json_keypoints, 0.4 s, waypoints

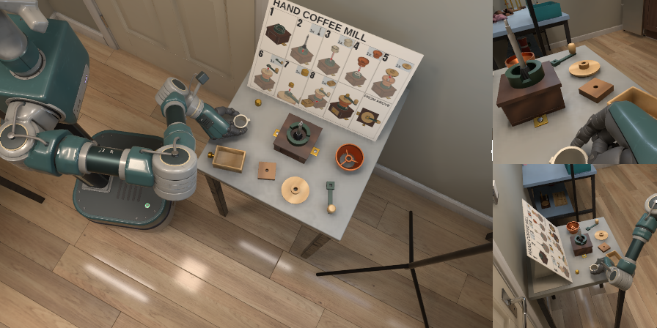R 499 74 29, 59 40 -70, 56 -83 1, 23, tips 15 20 124, 15 72 125, 6 43 70, -10 40 62, -21 40 56. Base. Camera 612 -424 1283, -6 28 -96, 99 15 -2
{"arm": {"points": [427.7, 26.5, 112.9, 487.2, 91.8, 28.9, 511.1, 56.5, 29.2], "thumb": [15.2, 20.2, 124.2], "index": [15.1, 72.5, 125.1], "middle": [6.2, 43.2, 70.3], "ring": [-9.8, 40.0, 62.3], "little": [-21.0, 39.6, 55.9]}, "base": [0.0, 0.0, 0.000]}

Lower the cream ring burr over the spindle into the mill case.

{"arm": {"points": [430.8, 27.2, 136.1, 495.2, 85.4, 52.0, 510.5, 61.9, 52.2], "thumb": [16.4, 37.9, 120.4], "index": [17.1, 54.5, 121.1], "middle": [6.2, 43.2, 66.2], "ring": [-9.8, 40.1, 58.2], "little": [-21.0, 40.1, 53.0]}, "base": [0.0, -0.1, 0.000]}
